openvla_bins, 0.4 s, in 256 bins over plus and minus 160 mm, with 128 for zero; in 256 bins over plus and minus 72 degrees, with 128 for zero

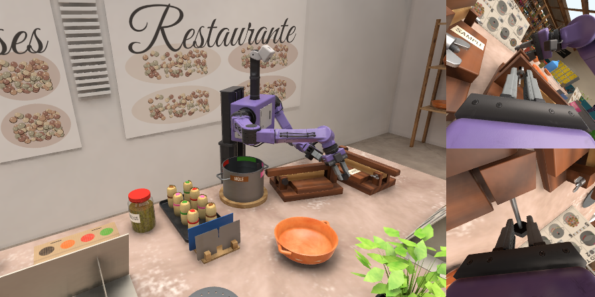R 558 127 1377, 44 90 2, 90 -44 3, 27. L 517 53 1564, 19 36 -91, -81 -46 -35, 18. Base. Camera 752, -3 -93 -37

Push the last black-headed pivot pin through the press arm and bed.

126 125 135 128 128 128 0 128 128 128 128 128 128 0 128 128 128
